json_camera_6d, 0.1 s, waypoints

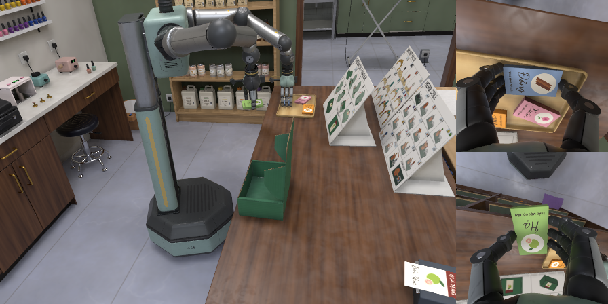R 113 -232 1621, 7 74 67, -9 -66 75, 51, tips 0 -35 145, 23 33 147, 0 33 147, -23 33 146. L 325 -289 1927, 8 85 52, 17 -53 83, 90, tips 0 55 145, 23 -53 147, 0 -53 147, -23 -53 147. Base. Camera 819, -8 -85 -53
{"right": {"position": [0.113, -0.232, 1.621], "rotation": [-0.993, 0.117, -0.023, -0.094, -0.659, 0.746], "gripper": 0.051, "thumb": [0.000, -0.035, 0.145], "index": [0.023, 0.033, 0.147], "middle": [0.000, 0.033, 0.147], "ring": [-0.023, 0.033, 0.146]}, "left": {"position": [0.325, -0.289, 1.927], "rotation": [-0.983, -0.023, 0.183, 0.167, -0.530, 0.831], "gripper": 0.090, "thumb": [0.000, 0.055, 0.145], "index": [0.023, -0.053, 0.147], "middle": [0.000, -0.053, 0.147], "ring": [-0.023, -0.053, 0.147]}, "base": [0.000, 0.000, 0.000]}

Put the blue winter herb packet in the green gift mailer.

{"right": {"position": [0.113, -0.233, 1.620], "rotation": [-0.992, 0.121, -0.021, -0.097, -0.659, 0.746], "gripper": 0.036, "thumb": [0.000, -0.022, 0.142], "index": [0.023, 0.026, 0.146], "middle": [0.000, 0.026, 0.146], "ring": [-0.023, 0.026, 0.145]}, "left": {"position": [0.325, -0.288, 1.927], "rotation": [-0.985, -0.014, 0.173, 0.154, -0.536, 0.830], "gripper": 0.075, "thumb": [0.000, 0.041, 0.145], "index": [0.023, -0.045, 0.147], "middle": [0.000, -0.044, 0.147], "ring": [-0.023, -0.043, 0.147]}, "base": [0.000, 0.000, 0.000]}
